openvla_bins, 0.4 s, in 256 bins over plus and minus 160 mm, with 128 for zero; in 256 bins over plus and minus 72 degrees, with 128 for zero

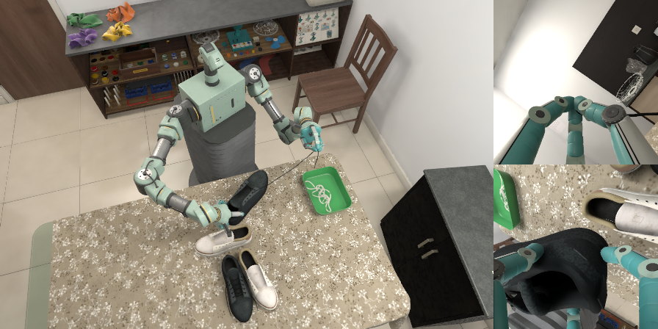R -71 222 1388, 37 15 92, -93 11 35, 82, tips 0 -51 147, 37 21 146, -48 24 147. L 276 -66 1243, 9 65 -75, -85 45 28, 0, tips 0 4 148, 4 -5 148, -6 -4 148. Base. Camera 1564, -1 -52 -85

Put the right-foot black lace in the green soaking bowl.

123 130 128 128 128 128 120 128 128 128 128 129 128 127 128 128 133 122 123 128 128 127 76 128 128 128 128 128 128 128 128 128 128 128 128
